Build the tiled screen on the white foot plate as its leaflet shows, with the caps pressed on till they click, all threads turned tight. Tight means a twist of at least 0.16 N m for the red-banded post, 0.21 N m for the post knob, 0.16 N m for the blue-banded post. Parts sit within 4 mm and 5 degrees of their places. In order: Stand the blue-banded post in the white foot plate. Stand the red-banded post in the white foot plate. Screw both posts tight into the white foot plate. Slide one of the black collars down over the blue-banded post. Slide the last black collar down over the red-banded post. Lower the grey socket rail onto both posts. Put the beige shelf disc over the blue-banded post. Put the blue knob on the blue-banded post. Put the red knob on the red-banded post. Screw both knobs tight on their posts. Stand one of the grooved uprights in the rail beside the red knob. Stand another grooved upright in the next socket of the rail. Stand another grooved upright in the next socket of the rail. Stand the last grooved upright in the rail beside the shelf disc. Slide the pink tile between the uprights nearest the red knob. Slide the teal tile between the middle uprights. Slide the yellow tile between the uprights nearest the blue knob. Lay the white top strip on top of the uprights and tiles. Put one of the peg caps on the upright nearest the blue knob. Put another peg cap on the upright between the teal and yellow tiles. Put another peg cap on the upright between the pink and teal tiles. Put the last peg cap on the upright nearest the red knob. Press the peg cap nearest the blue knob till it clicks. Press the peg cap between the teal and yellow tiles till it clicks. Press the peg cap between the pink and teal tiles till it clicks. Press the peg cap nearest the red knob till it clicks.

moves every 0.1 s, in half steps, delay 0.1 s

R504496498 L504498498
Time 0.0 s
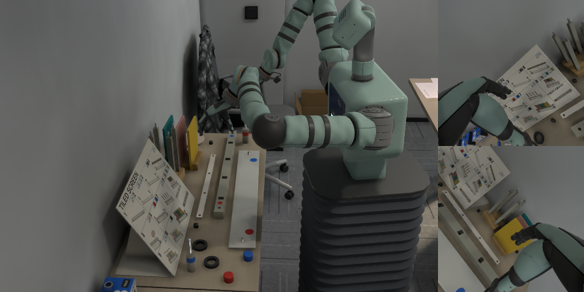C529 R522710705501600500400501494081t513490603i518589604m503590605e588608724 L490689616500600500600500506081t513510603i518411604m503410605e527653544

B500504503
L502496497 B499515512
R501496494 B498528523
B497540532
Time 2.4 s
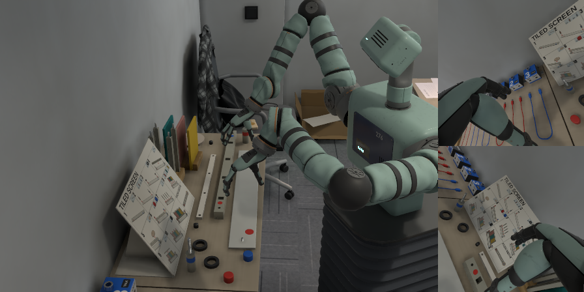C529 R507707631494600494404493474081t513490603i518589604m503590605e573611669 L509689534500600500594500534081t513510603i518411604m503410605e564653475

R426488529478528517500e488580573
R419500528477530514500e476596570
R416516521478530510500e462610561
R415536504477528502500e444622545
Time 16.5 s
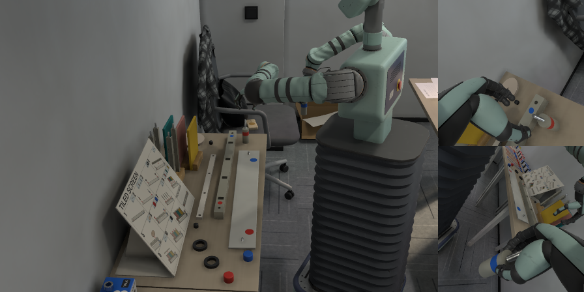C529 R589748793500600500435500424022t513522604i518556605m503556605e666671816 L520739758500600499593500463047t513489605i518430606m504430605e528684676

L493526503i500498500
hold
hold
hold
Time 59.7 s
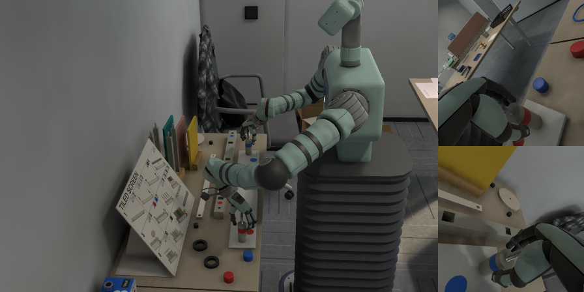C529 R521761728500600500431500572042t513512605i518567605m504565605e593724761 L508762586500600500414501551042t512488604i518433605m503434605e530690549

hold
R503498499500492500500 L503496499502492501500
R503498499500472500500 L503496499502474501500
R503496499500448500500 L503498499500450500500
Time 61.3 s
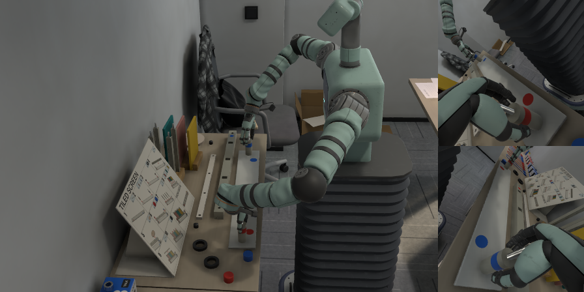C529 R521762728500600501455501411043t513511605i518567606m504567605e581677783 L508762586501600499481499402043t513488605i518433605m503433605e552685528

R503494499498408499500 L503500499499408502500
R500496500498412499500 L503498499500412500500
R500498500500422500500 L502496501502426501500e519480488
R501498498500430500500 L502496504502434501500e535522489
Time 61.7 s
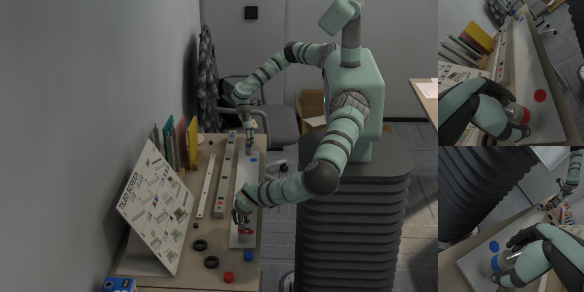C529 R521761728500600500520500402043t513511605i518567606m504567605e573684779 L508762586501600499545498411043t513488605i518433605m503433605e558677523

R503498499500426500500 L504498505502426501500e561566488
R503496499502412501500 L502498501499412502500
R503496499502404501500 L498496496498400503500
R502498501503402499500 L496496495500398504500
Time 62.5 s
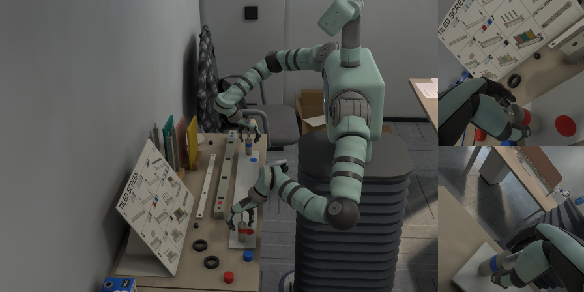C529 R521761728500600499600500500043t513511605i518567606m504567605e552688764 L508762586500600501597499526043t513488605i518433605m503433605e576711530

R503496499502460501500 L504498500497458501500
R503498499502486501500
R503498499
R503498499500500500500
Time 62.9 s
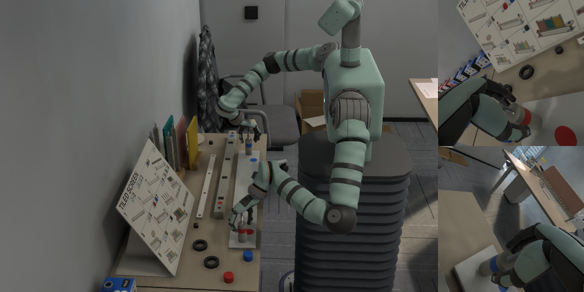C529 R521761729500600500597500525043t513511605i518567606m504567605e549689762 L508762586500600500587500549043t513488605i518433605m503433605e577723540

hold
L502498501
L502498501
hold
L500500500
hold
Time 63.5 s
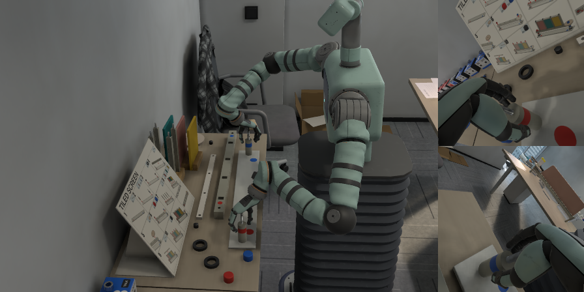C529 R521761728500600500597500525043t513511605i518567606m504567605e550689762 L508762586500600500587500549043t513488605i518433605m503433605e577723540

hold
Rt500502500i500499500m500499500 Lt500499500i499501500m500501500
Rt500506500i500495500m500495500 Lt500495500i499505500m500505500
Ri500495500
Rt500505500i500494500m500495500 Lt500495500i500505500m500505500
Rt500505500i500494500m500495500 Lt500495500i500505500m500505500
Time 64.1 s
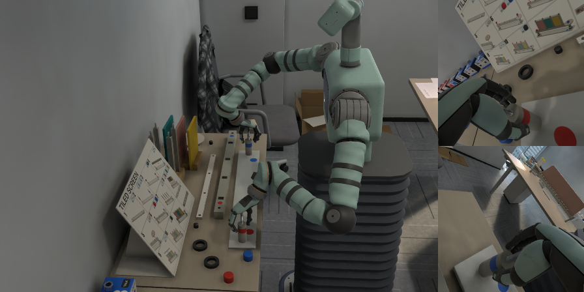C529 R521761728500600500597500525035t513515605i518564606m504563605e550689762 L508763586500600500587500549036t513485605i517437605m503437605e577723540

Rt500504500i500493500m500495500 Lt500495500i500505500m500505500
Rt500499500i500493500m500495500 Lt500495500i500505500m500505500
Rt500499500i500493500m500495500 Lt500500499i500505500m500506500
Ri500498500m500495500 Li500505500m500506500
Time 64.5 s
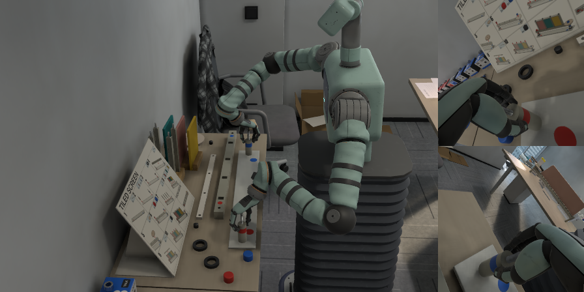C529 R521761728500600500597500525026t513518605i518556606m504557605e550689762 L508763586500600500587500549026t513481605i517443605m503442605e577723540

Ri500499499m500494500 Lt500496499i500502499m500501499
Rt500506499i499494498m500499499 Lt500487498i500506498m500502498
Rt501514497i499488497m500496498 Lt501480495i500510496m501504497
Rt501521494i499484495m500494496 Lt502477494i500513496m501507498
R500496500500514500500t502522494i499484495m500493497 L503496499500512500500t502479494
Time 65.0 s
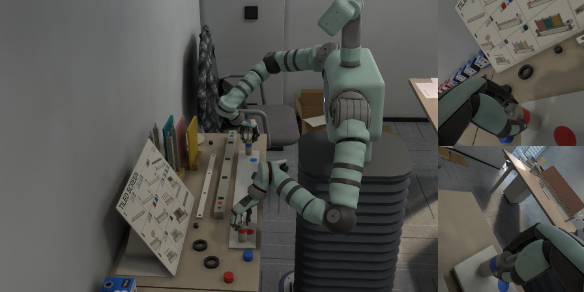C529 R521761729500600500597500525023t513518605i518554606m503554605e550689762 L508763586500600500587500549022t513479604i518444605m503444605e577723540

R501496498500534500500t502521494 L503496499500534500500i499513496m500507498
R501496498500558500500 L500498500500560500500t501483495i499511497
R501498498500582500500 L502498501500582500500t500485496i499510497m500506498
R501498498500596500500i500484494 L503498499500596500500t501483495i499511497
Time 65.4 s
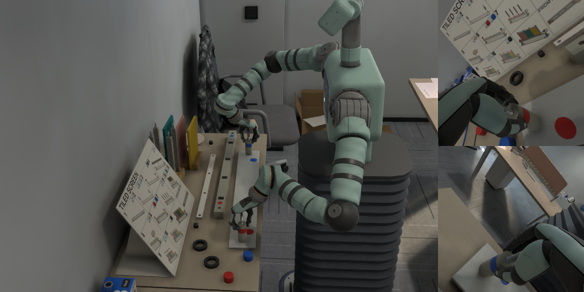C529 R521761728500600500600500491022t512519604i517554606m503554605e551688764 L508763586500600499598500517022t514479605i518445605m503444605e576715533

R501496498500600500500 L502498501501600498500t501481494i499512496m501507497
R500498500499598502500 L502498501501598498500t501480493i499513496
R501498503499596502500 L504498500503598499500
R501496503497586501500 L504498500503590499500e433404499
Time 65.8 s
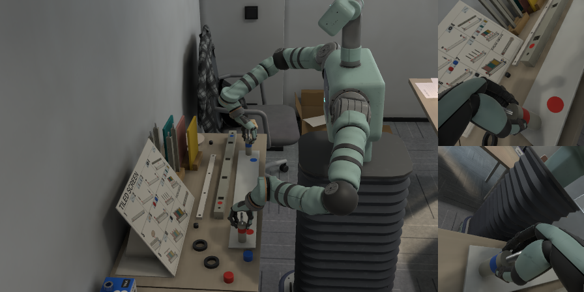C529 R521762728500600501566500425021t512520604i520553606m503554605e561688771 L508763587501600499583499445021t513479604i518445605m503444605e571692522

R501498503497576501500 L501498498503576499500
R501498503500568500500e544482525 L499496497500566500500
R501496503500574500500 L499498497497572501500e482516510
R501498503502586501500 L500498500500588500500
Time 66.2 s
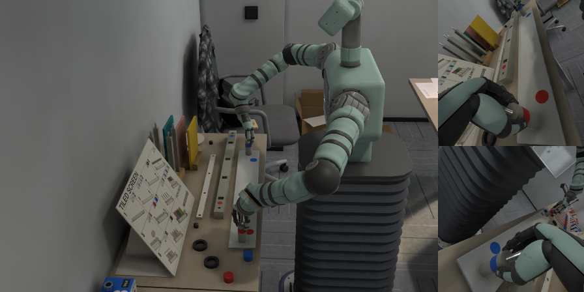C529 R521762728501600500514500401021t512520604i520554606m503555605e572686778 L508763586500600499540499408021t515478604i519444605m504444605e559676522

R501498503502590501500t505519494i497483493 L502496501503594499500
R502498504502586501500 L502496501501588498500
R501498506500580500500 L501496503498582499500
R503498502499574502500e524488507 L501496503500576500500
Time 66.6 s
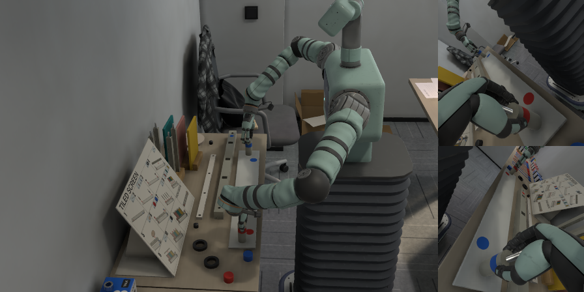C529 R521762728501600501449501414022t514521604i518555606m503555605e581679782 L508763586500600500474500403021t515478604i519444605m504444605e553685527

R506498499499568502500t501518495e546532505 L502496501500572500500
R504498500499570502500 L502496501497574501500
R506500501500582500500e556582490 L502496501497584501500
R503498502502594501500 L502496501498594499500t498481494
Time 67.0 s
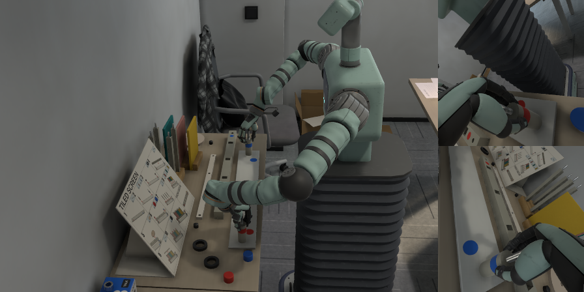C529 R521762727501600499411501454022t513520604i518554606m503554605e589684783 L508763586500600500426500433021t515478604i519444605m504444605e544688534

R502498504502600501500 L502496501500600500500
R503498502502602501500 L502496501499602502500
R505498503502602501500 L502496501497600501500
R505498503502596501500 L501496503497596501500e467494538
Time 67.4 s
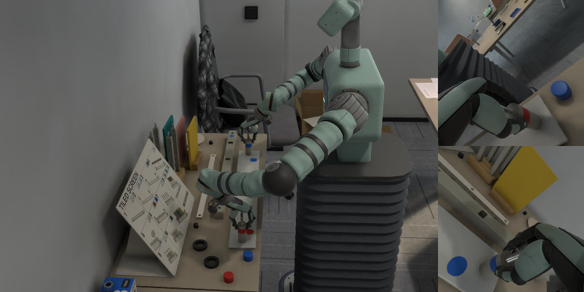C529 R520762728500600499404501528022t513520604i518554606m503554605e596706776 L508763586500600501400500501021t514478604i519444605m504444605e535690543

R504498500503576499500 L501496503499578502500
R506498499503552499500 L501496503499556502500
R506498499503528499500 L503496502499530502500
hold
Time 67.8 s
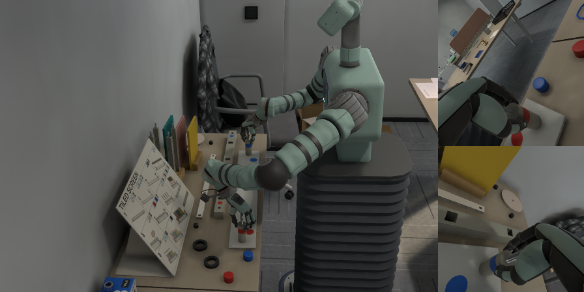C529 R520762728500600499430501571022t514520604i518554605m503554605e595725761 L508763586500600500414500550021t514478604i519444605m504444605e530689549

hold
Rt501519495m501495499 Lt499482495
Rt500509498i499492498m500498499 Lt499491498i499506498m500503499
Rt500499500i499500500m500500499 Lt500500499i500499500m500499500
Ri500501500m500501500 Lt500501500
R504498500t500498500i500501500m500501500 Lt500501500i500498500m500498500
Rt500498500i500501500m500502500 Lt500501500i500498500m500498500
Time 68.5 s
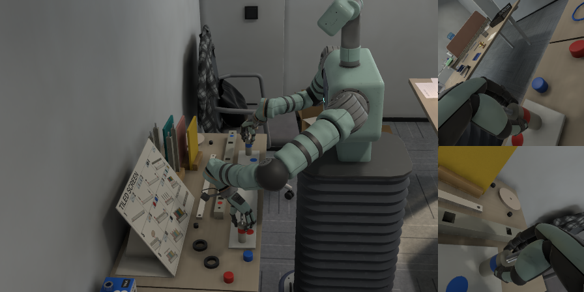C529 R520762728500600499431500573025t513519604i518556606m503555605e595726759 L508763586500600500414500551025t515480604i519443605m504443605e530690549

Rt500496500i500502500m500503500 Lt500502500i500497500m500496500
Rt500492500i500510499m500510500 Lt499509500i500491500m500491500
Rt500494500i500512499m500510500 L500498500
Ri500508499 Lt499505500i499494500
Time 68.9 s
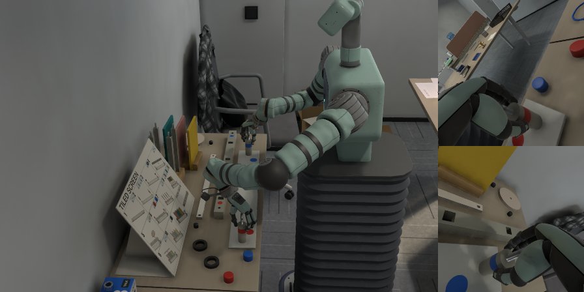C529 R521762728500600500431500572033t513515604i518560606m503560605e595726759 L508763586500600500414500552033t514483604i519439606m504438605e530690549

Ri500502500
Rm501501500 Lt499500500
hold
R502496501500486500500 L503496499500488500500
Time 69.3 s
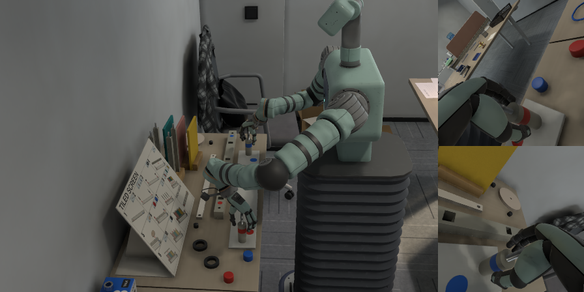C529 R521762728500600500431500572044t513511604i518568605m503567605e595727759 L508763586500600500414500552043t513489604i518433606m504433605e530690549

R502496501500466500500t499501500 L503496499500466500500
R503498499500442500500e501426571 L503498499500440500500
R503498499500418500500 L503498502500418500500
R503496499499404502500 L503498502500406500500
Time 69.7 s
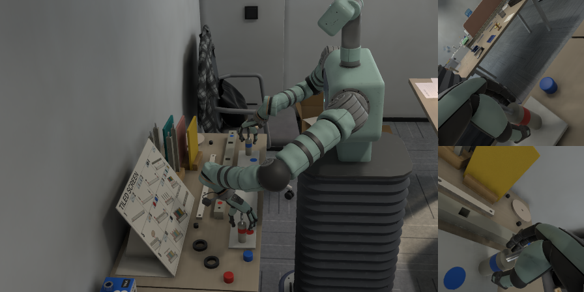C529 R521762728500600500411500545043t513511604i518567605m504567605e595717768 L508763586500600500402500520043t513489604i518433606m504433605e531689547

R504494498497400501500 L503496499500402500500
R504496498498398499500 L504498498502400501500
R503498499498398499500 L501498498502400501500
R503496499497408501500 L501498498502410501500
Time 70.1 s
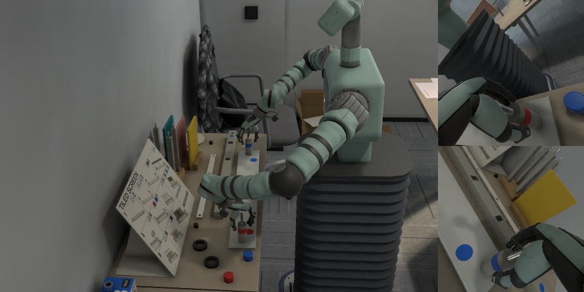C529 R521762728501600501405501470043t512512604i518567605m504567605e595695781 L508763586500600499416499446043t513489604i518433606m504433605e538689539

R500494500497424501500e441416508 L501498498502424501500
R500494504497430501500 L502498501500430500500
R499496506500430500500e461476495 L502498501500428500500e538480469
R499496502500426500500 L504498500502424501500
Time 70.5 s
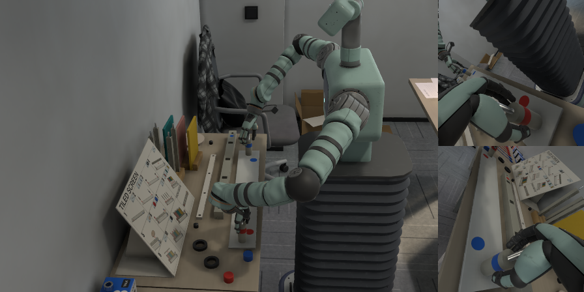C529 R521762728500600501438501422043t512512604i518567605m504567605e583677783 L508763586500600499461499408043t513489604i518433606m504433605e548687530

R502494497498418499500 L504496500502420501500
R504494498497410501500 L503496499501412503500
R503496499497408501500 L501500498499410502500
R501498498500418500500 L502498501502420501500
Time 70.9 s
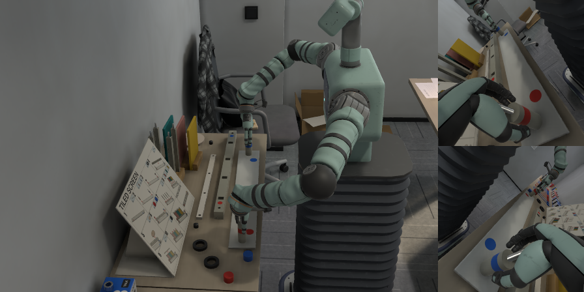C529 R521762728500600500489500401043t512512604i518567605m504567605e577682781 L508763586500600499516499401043t513489604i518433606m504433605e557681524

R500498500502430501500 L504496505502432501500
R500498500503432499500 L506498506503434499500e547544489
R503498499503422499500 L503498502502422501500e568584493
R503496499502408501500 L500498496499406502500
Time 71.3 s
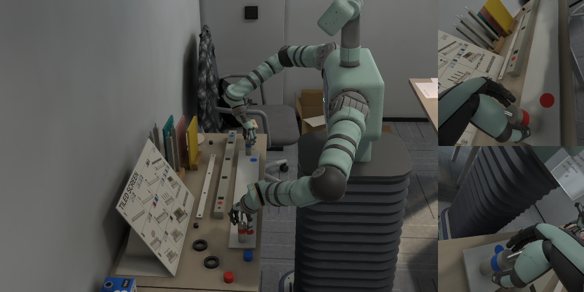C529 R521762728500600499553500415043t512512604i518567605m504567605e567687775 L509763587502600500572499430043t513489604i518433606m504433605e563681521

R503496499502402501500 L496496495498400503500
R502498501503402499500e443498460 L497496498498398503500
R501500503503402499500 L499496497499398502500
R499498502502406501500 L501498498497404501500
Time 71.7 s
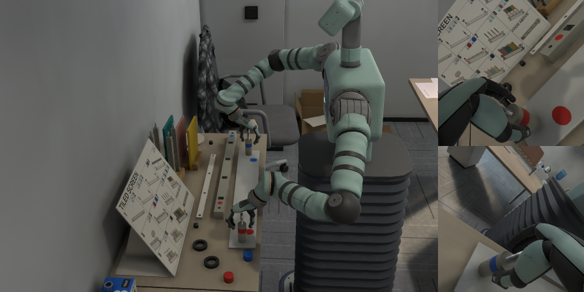C529 R521762728500600499596500473043t512512604i518567605m504567605e555688767 L508763586501600501600499499043t513489604i518433606m504433605e574702525

R500498500502424501500 L503498499497424501500
R503498499502446501500 L503496499497446501500
R504496500502474501500 L503498502496472500500
R503498499
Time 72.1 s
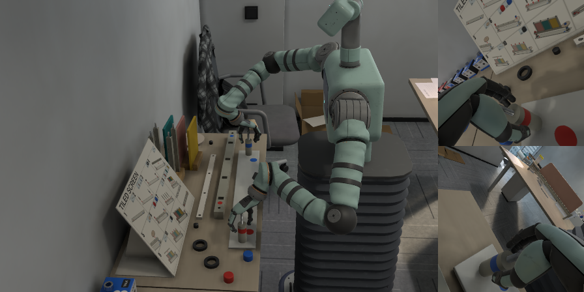C529 R521762728500600499597500524043t512512604i518567605m504567605e549688762 L508763586500600501588500548043t513489604i518433606m504433605e577722539

hold
L501498498500500500500
R503496499500500500500
hold
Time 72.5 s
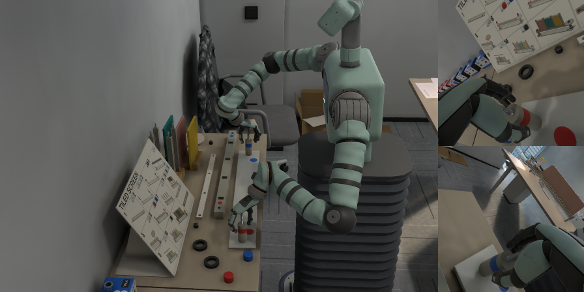C529 R521762728500600500597500525043t512512604i518567605m504567605e549688762 L508763586500600500587500550043t513489604i518433606m504433605e577724541

R502498501t500503500i500496500m500497500 Lt500496500i500504500m500503500
Rt500505500i500495500m500495500 Lt500495500i500505500m500505500
Ri500495500 Lt500495500i500505500m500505500
Rt500504500i500495500m500495500 Lt500496500i500506500m500505500
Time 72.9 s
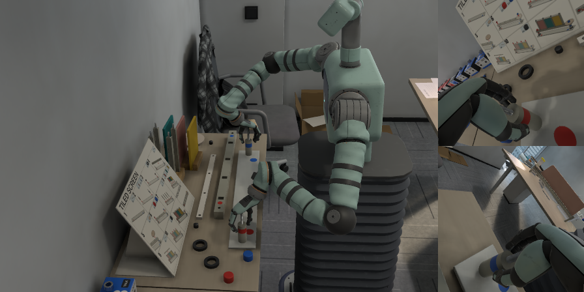C529 R521762729500600499597500525036t512515604i518564605m504564605e549688762 L508763586500600500587500550036t513485604i518436606m504436605e577724541

Rt500504500i500495500m500495500 Lt500496500i500506500m500505500
Rt500504500i500495500m500495500 Lt500496500i500506500m500505500
Rt500504500i500494500m500495500 Lt500496500i500506500m500505500
Rt500499500i500494500m500495500 Lt500496500i500506500m500505500
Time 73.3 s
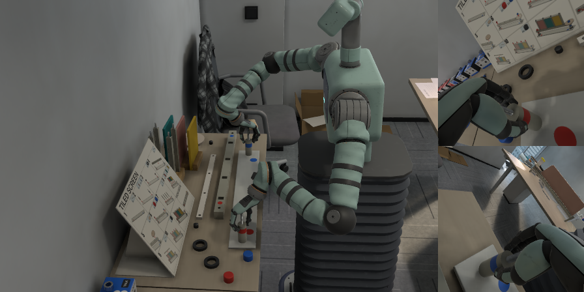C529 R521762729500600499597500525027t513518605i518558605m504558605e549688762 L508763586500600500587500550026t513481604i518443606m504442605e577724541

Rt500499500i500494500m500495500 Lt500501500i500501500m500505500
Rt500505499i499497499m500499500 Lt500495499i500505498m500501499
Rt501515497i499493498m500498499 Lt501487497i499510497m500503498
Rt502522494i499489495m500496497 Lt502479494i499515495m500506497
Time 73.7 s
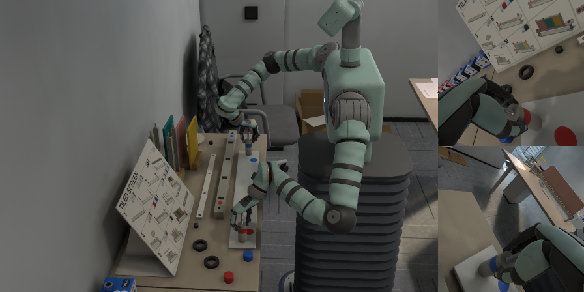C529 R521762729500600500597500525024t512518605i518555606m504555606e549688762 L508763586500600500587500550024t513481605i518444606m504444606e577724541

R501496498500504500500t502522494i499487495m500494497 L502498501500506500500
R503496499500522500500i499486495m500493497 L504496500500524500500t502479494i500515495m500507498
R503496499500546500500 L503496499500546500500e490440447
R504496498500572500500 L503498499501572498500
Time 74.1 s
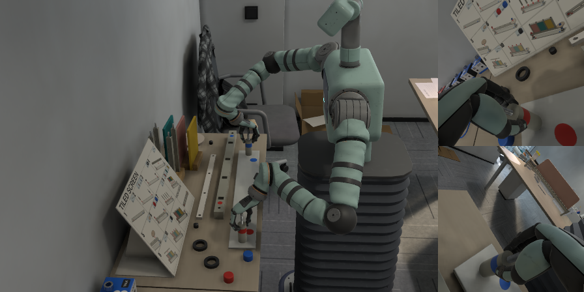C529 R521762729500600500599500513022t512521604i517555605m503555605e550688762 L508763586500600499593500538022t513479604i518445606m503445605e577721538

R504496498500590500500 L504498500501590498500
R503496499500598500500 L504498500500598500500
R503496499500598500500 L504498500503600499500
R501496498500596500500 L504498500503598499500
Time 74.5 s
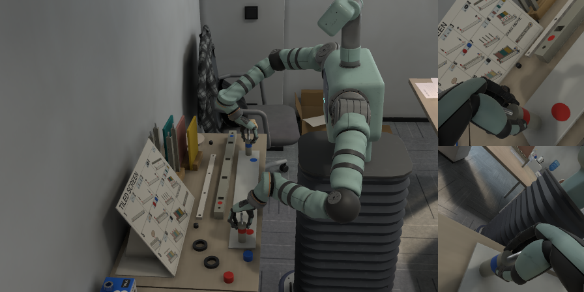C529 R521762728500600500584500446022t512521604i517555605m503555605e556688768 L508763587500600499596499470021t513479604i519446605m503445605e574700524

R500496500499592502500 L504498500501594498500
R500496500497580501500 L503498499501582498500e430414506
R502496501497568501500 L499498497502568501500
R500496500499566502500 L498498496500564500500e470488510
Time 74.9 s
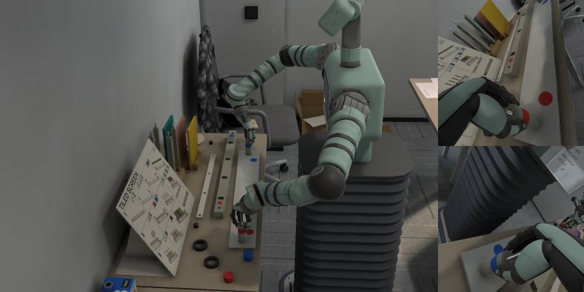C529 R521762728500600500533500406022t513521604i517555605m503556605e568687776 L509763586500600499557499418021t513479604i519446605m503445605e562679522

R500498500500576500500 L499498497498578499500
R500498500500588500500e546468524 L501498498500592500500
R499498502502590501500 L500498500503592499500
R500498504502584501500 L500498500501586498500
